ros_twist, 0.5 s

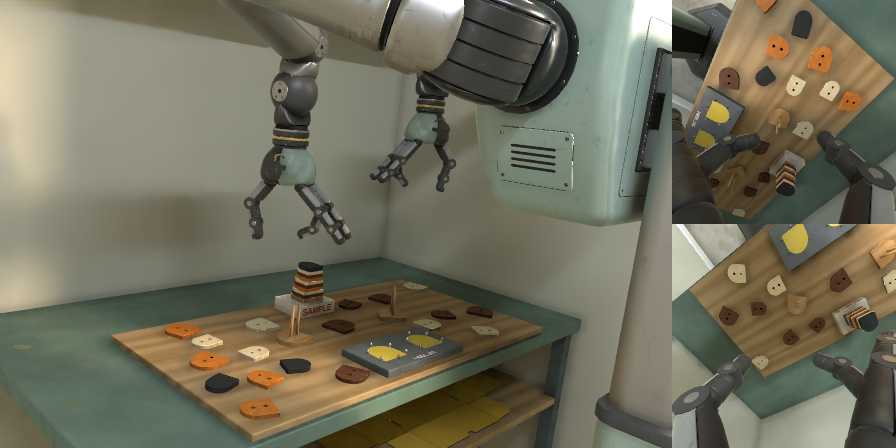R 494 -246 301, 0 0 -100, 46 89 0, 65, tips 0 -46 144, 23 99 132, 0 38 139, -23 99 132. L 469 145 225, 0 -1 -100, 87 50 -1, 60, tips 0 46 144, 23 -103 129, 0 -32 132, -23 -103 129. Base. Camera -311 822 444, 69 -70 -18, -70 -71 10

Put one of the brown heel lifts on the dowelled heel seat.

right_twist: {linear: {x: -0.055, y: -0.113, z: -0.170}, angular: {x: 0.00, y: 0.01, z: -0.43}}
right_gripper: {position: 0.053}
right_thumb: {thumb_x: 0.000, thumb_y: 0.009, thumb_z: -0.001}
right_index: {index_x: 0.000, index_y: 0.002, index_z: 0.000}
right_middle: {middle_x: 0.000, middle_y: -0.013, middle_z: -0.004}
right_ring: {ring_x: 0.000, ring_y: 0.002, ring_z: 0.000}
left_twist: {linear: {x: 0.022, y: -0.056, z: -0.011}, angular: {x: 0.01, y: 0.01, z: 0.97}}
left_gripper: {position: 0.036}
left_thumb: {thumb_x: 0.000, thumb_y: -0.030, thumb_z: -0.024}
left_index: {index_x: 0.000, index_y: 0.000, index_z: 0.000}
left_middle: {middle_x: 0.000, middle_y: 0.004, middle_z: -0.001}
left_ring: {ring_x: 0.000, ring_y: 0.000, ring_z: 0.000}
cmd_vel: {linear: {x: 0.000, y: 0.000}, angular: {z: 0.000}}
